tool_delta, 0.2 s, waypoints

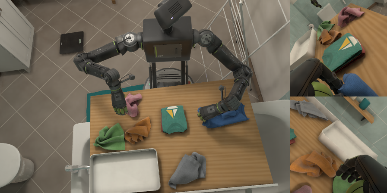R -254 1223 442, 0 100 -1, 19 -1 -98, 60, tips 15 9 124, 21 84 125, 4 84 125, -13 85 122, -28 87 109. L 202 1325 406, -10 99 -1, 98 10 16, 0, tips 15 -37 125, 21 -53 126, 7 -51 125, -13 -47 122, -28 -49 110. Base. Camera 2248, -10 92 38, 99 11 0

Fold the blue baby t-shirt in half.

R500500500500500500501t500500500i500500500m500500500r500500500l500500500 L499511484504500500500t505461479i498524488m498511493r500500500l500500500 B500500500
